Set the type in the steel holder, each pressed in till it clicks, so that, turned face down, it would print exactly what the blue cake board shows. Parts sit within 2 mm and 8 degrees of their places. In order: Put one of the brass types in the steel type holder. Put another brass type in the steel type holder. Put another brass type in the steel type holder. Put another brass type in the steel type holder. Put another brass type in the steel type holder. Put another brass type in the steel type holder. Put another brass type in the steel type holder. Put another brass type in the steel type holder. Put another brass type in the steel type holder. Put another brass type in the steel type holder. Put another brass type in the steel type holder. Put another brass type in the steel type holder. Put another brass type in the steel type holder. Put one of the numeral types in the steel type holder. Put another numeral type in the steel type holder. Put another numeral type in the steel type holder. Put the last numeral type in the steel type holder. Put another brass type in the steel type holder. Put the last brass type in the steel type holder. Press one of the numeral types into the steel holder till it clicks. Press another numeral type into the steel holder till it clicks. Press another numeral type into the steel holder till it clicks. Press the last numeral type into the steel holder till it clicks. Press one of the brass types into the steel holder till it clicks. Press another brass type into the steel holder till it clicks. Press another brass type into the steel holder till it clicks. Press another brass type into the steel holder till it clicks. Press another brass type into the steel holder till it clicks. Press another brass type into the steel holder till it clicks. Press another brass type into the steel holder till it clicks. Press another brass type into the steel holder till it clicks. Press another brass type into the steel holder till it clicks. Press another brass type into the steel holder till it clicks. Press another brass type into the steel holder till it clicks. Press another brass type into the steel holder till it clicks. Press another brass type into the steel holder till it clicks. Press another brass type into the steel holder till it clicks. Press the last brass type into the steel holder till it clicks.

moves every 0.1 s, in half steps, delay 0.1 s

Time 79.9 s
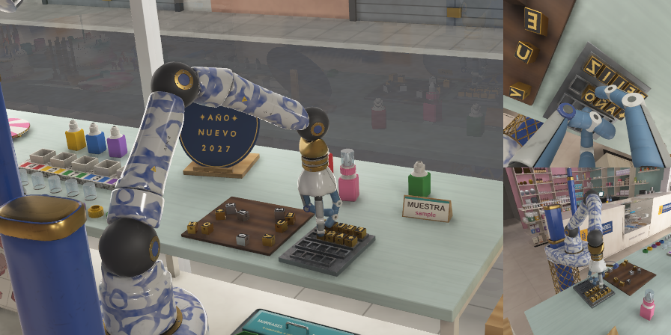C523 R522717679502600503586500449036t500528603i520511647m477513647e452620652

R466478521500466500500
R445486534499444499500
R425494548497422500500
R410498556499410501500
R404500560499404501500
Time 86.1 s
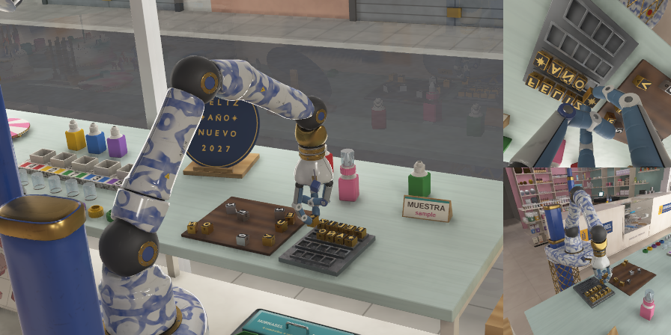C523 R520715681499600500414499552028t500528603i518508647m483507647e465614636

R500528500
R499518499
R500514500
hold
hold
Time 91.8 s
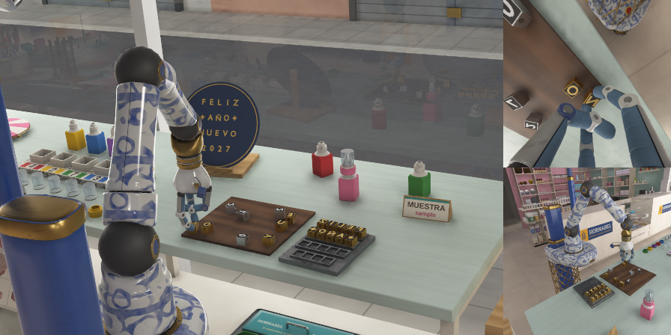C523 R450723703500600500402500521029t500528603i517508648m482508648e438609642

Ri483496492m516498493
Ri483498492m518499492
hold
hold
R500480500
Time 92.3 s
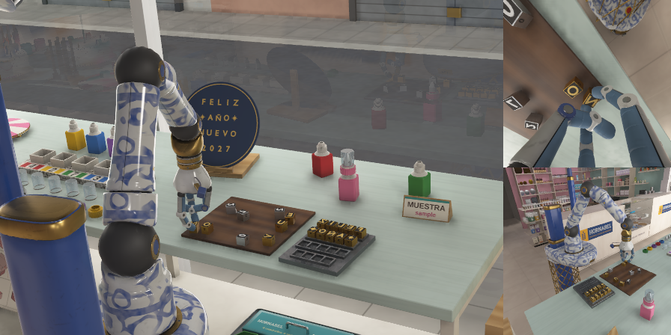C523 R450723703500600500402500521028t500528603i517507648m482508647e438609642

R501462499
R505452497500502500500
R515454492500504500500
R544464477500506500500
R575476460500510500500
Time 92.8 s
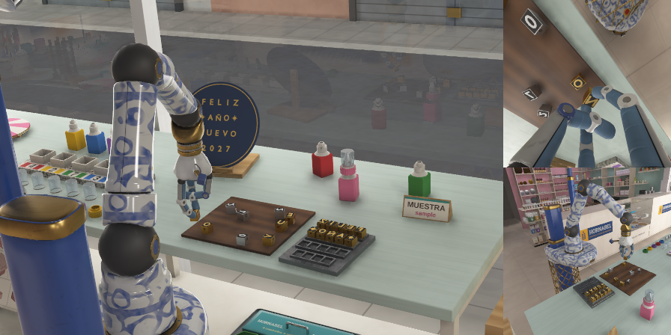C523 R452714702500600501403500523028t500528603i517507648m482508647e437606637

R604488443500516500500
R626496433499518499500
R636500428499520499500
R639500425500520500500
R636500425500520500500
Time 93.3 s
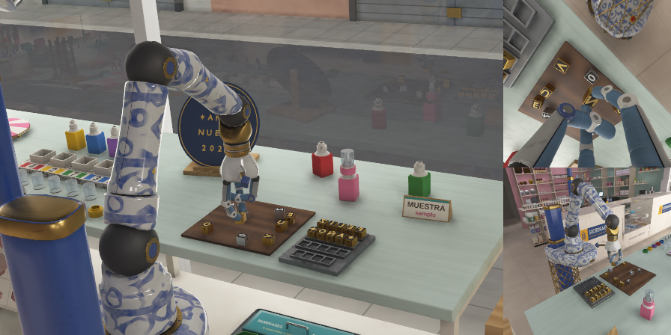C523 R482712686500600500407500537028t500528603i517507648m482508647e445604630

R636500425499520499500e542512497
R636500428499520499500
R634500427499520499500
R626502430499520499500
R612504439500516497500
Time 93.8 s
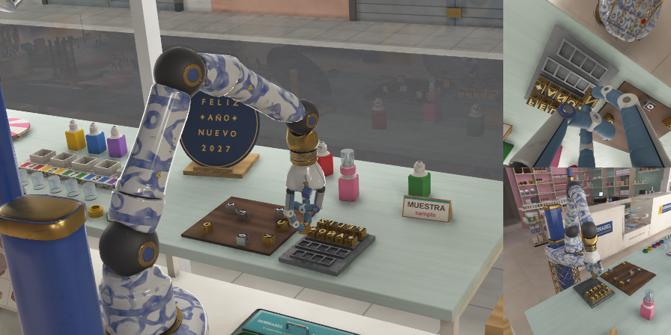C523 R518712666499600500416499554028t500528603i517507648m482508647e458607628

R582504455500512497500
R552504471501508499500
R525502487
hold
R500498500499500499500
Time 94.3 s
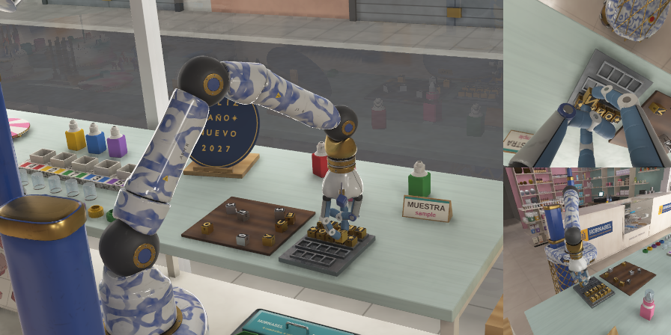C523 R534713657500600501420499560028t500528603i517507648m482508647e469612627

hold
hold
R499522501501500501500
R497540500502500504500
R500540500
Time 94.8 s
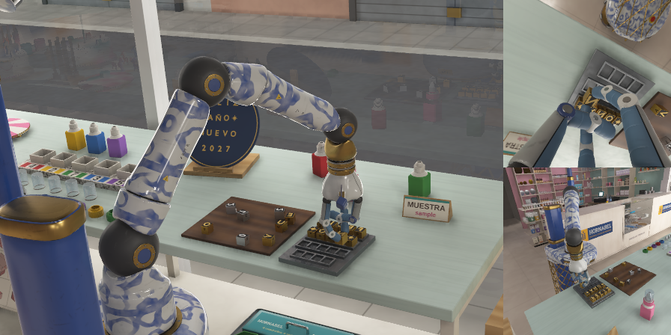C523 R533717657498600500420499560028t500528603i517507648m482508647e471614628

R500526500
R499518501
R499514501
R500508500
hold
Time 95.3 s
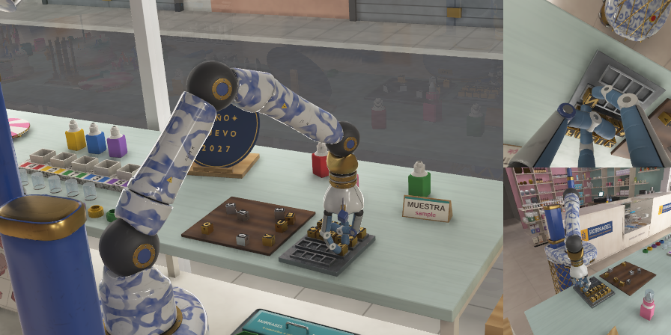C523 R533722658498600501420498560028t500528603i517507648m483508647e473616629

hold
hold
Ri508505500m498501500
Ri512507499m496502500
Rm495503500
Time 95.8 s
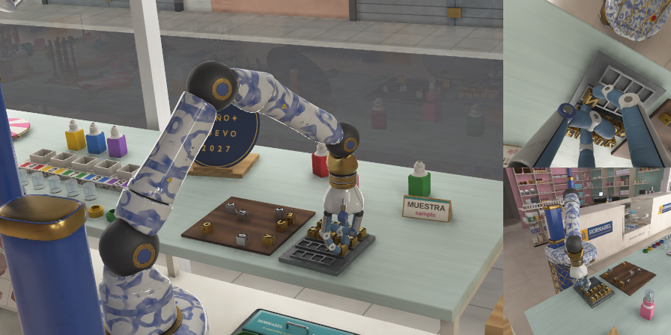C523 R533722658498600501420498560033t500528603i522510647m481509647e473615629

Ri508504500
Ri500500501m500501500
Ri496498501m503499501
Rm505498501
Ri496499500m502499500
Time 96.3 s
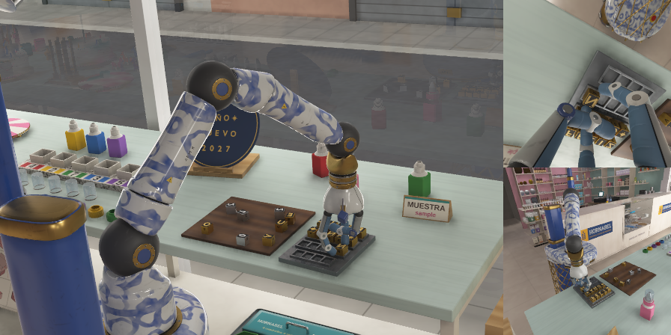C523 R533722658498600501420498560036t500528603i525512648m481510648e473615629

Rm500501499
Rm499502498
Rm499502498
Rm500501500
R500498500m500500501
R500486500m500499501
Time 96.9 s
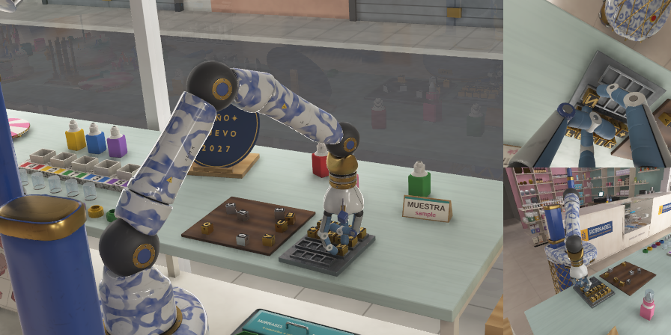C523 R533722657498600501420498560035t500528603i523512648m480511646e473615629

R500476500500502500500i500501499
R495470503500506500500m500500499
R485472508500514500500m500501500
R463478518500534500500m500501500
R441486528500554500500
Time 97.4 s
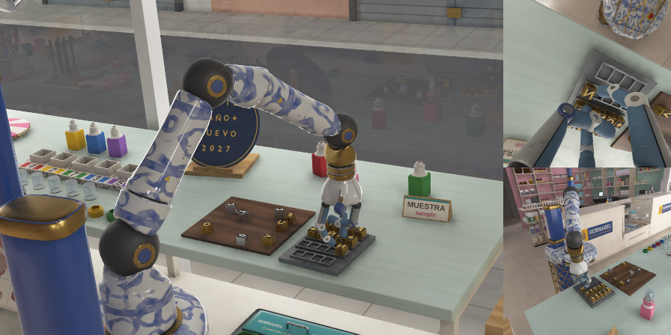C523 R531716659498600501425498567035t500528603i523513647m480511647e468612629

R420494539499574499500e439478521
R406498545497588500500
R398498549499594501500
R399500547499594501500
R406506545499590501500
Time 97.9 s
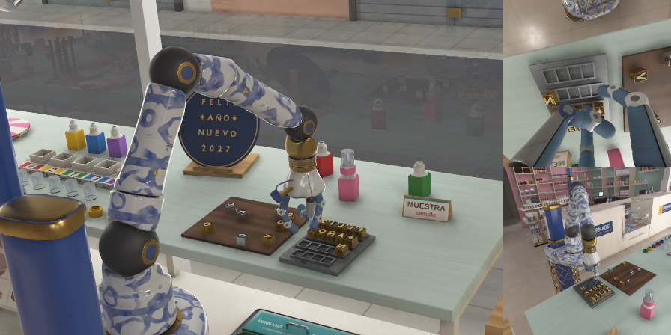C523 R508714669500600501489499599036t500528603i523513647m480511647e451606632

R415512542497580500500
R438514531499558501500
R463514518499536501500
R483508507500518500500
R495502503
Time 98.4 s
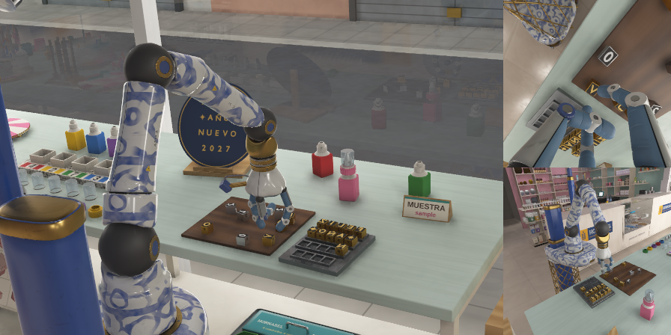C523 R492718677500600499542500591036t500528603i523513647m480511647e443606636

R500500500501502501500
hold
hold
R497510497
R494522495500502500500
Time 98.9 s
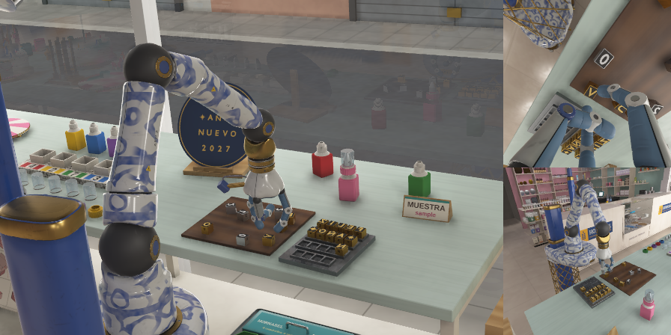C523 R492718678500600500543500590036t500528603i523513647m480511647e443606636

R496526496
R499522499
R500512500
R500504500
hold
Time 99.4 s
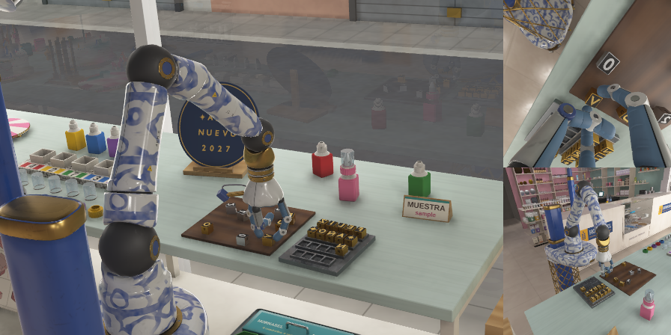C523 R491723677500600500544500590036t500528603i523513647m480511647e444607638

hold
Ri492496500m505497500
hold
Rm504498500
Ri492496499m505498499
Ri489495497m508497497
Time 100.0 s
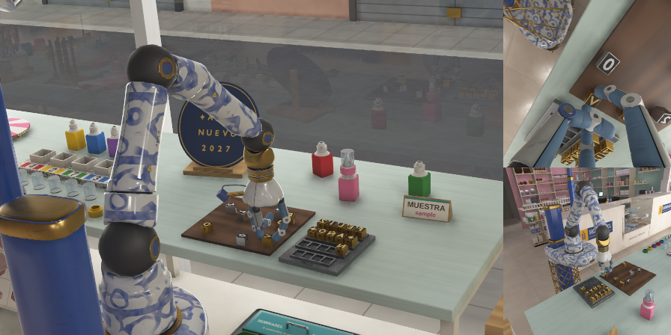C523 R491723677500600500544500590031t500528603i519510648m482509648e444607638

Ri486494495m510497496
Ri484494494m513497495
Ri483495493m516498494
Ri482497491m519499492
hold
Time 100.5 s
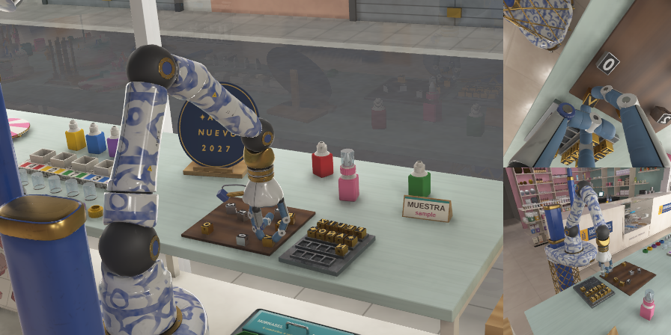C523 R491723677500600500544500590028t500528603i516507648m482508648e444607638

hold
R500482500
R500462500500502500500
R503452500500504500500
R507454498500512500500
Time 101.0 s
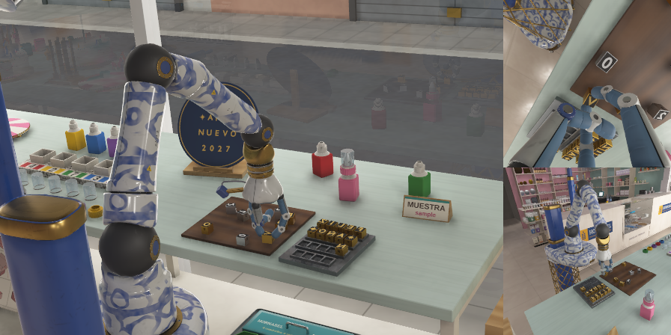C523 R491718677500600500545500589028t500528603i516507647m482508647e443605634

R515466495500532500500
R525478493500554500500
R538490491499576501500e498510520
R545498489499590501500
R549500487499598499500
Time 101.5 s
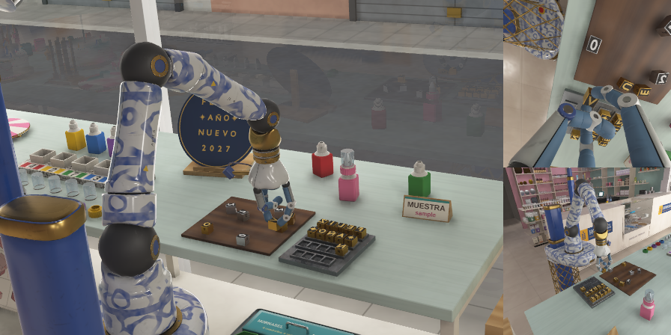C523 R497712675500600500580500560028t500528603i516507647m482508647e442606636

R549500487499600499500
R547500486500600500500
R546500487501600499500
R545500489501594499500
R541504490500584500500
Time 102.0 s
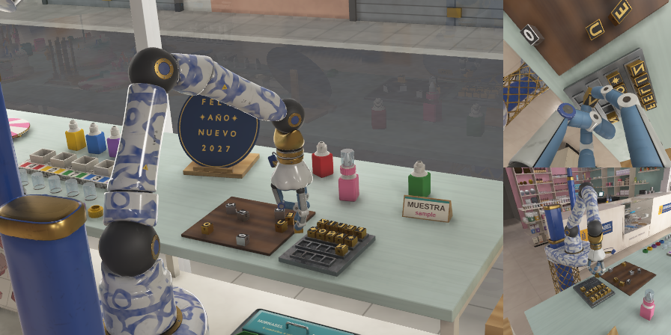C523 R509712672500600500598500482028t500528603i516507647m482508647e444610642

R531504492500560500500
R518504495500538500500
R508502497500518497500
R501502499499506499500
R499500499
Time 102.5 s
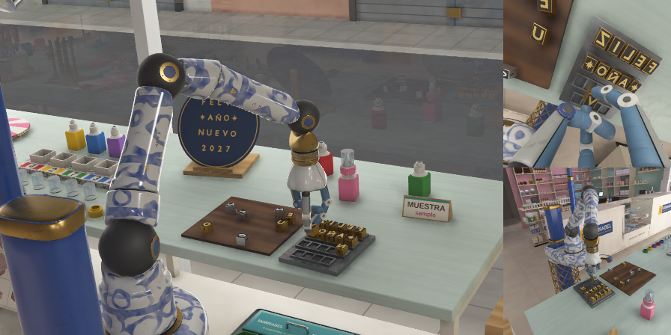C523 R516713670500600500578500437028t500528603i516506647m482508647e447615647

hold
R500502500
R500518500499502499500
R500536500496506499500e499520526
R499536501
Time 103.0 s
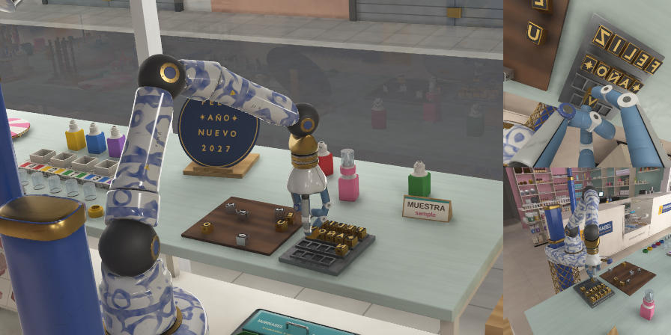C523 R516717670500600498576498435028t500528603i516506647m482508647e447617650

R499526501499502499500
R500518500
R500514500
hold
hold
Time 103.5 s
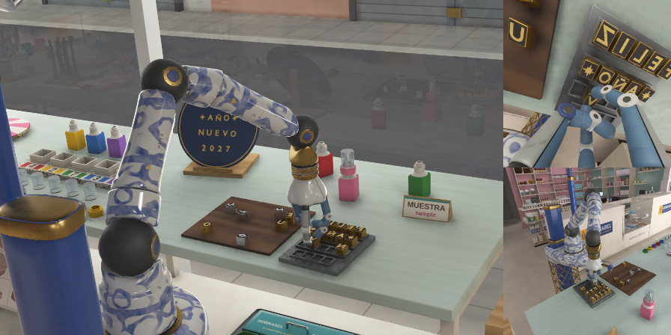C523 R516722670501600497576497435028t500528603i516506647m482508647e448619652

hold
Ri506503500m492505500
Ri509505500m488507500
Ri510506500m488507499
R500500500i504503500m494503500
